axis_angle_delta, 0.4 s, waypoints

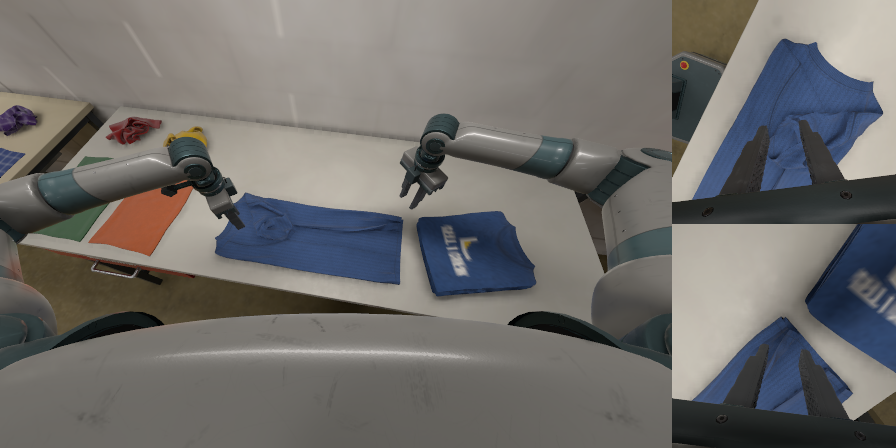R 543 -234 995, 0 -1 -100, -87 -49 0, 40. L 471 304 995, 0 0 -100, 87 49 0, 40. Base. Head 0 62. Camera 120 1 1627, 47 0 -88, 0 -100 0

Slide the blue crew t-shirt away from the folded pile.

right position: 0.4 0.4 -2.3; rotation: 0.00 0.01 1.00 16.1
left position: -4.4 -15.5 -2.2; rotation: 0.01 0.00 1.00 16.2
base: 0.0 0.0 0.0
